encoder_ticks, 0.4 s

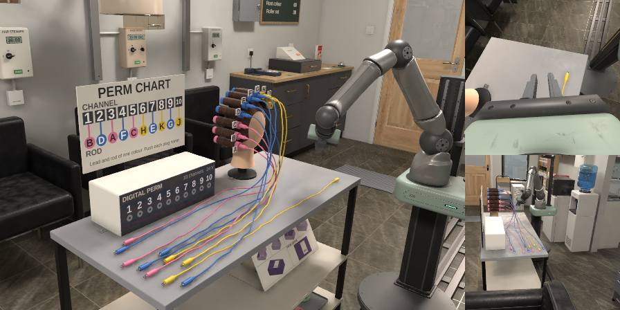R joints 50 28 24 106 -47 84 -27, 322 -336 947, -62 -35 -70, -39 92 -11, 22. Torso joints 438. Base. Camera 1755 364 1429, -74 -59 -32, -63 77 4
2621,2362,2318,3250,1516,3009,1746,22,438,0,0,2048

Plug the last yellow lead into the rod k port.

2622,2454,2316,3223,1626,3038,1870,22,437,0,0,2048
